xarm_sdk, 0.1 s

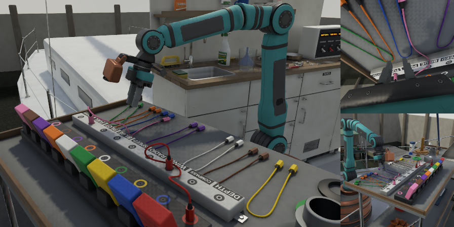R 592 -432 95, 28 -19 -94, 45 89 -4, 28. Camera 1389 131 436, -83 -42 -37, -46 89 0
arm.set_servo_cartesian([591.8, -431.9, 94.8, -177.4, 19.6, 154.3])
arm.set_gripper_position(220)

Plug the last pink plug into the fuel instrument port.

arm.set_servo_cartesian([576.5, -410.9, 93.4, -176.0, 6.7, 152.6])
